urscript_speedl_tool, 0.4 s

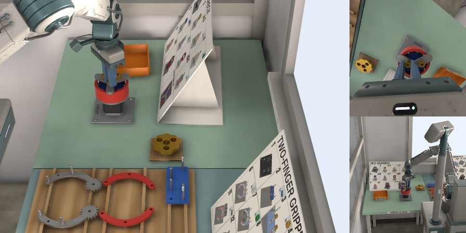R -185 977 1331, 1 100 0, -57 0 83, 16. Base. Camera 1104, 0 64 77, 100 0 0

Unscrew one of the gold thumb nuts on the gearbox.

speedl(in_tool([-0.001, 0.000, 0.000, -0.01, 0.00, -0.83]), a=5)
rq_move(233)
set_base([0.000, 0.000, 0.000])
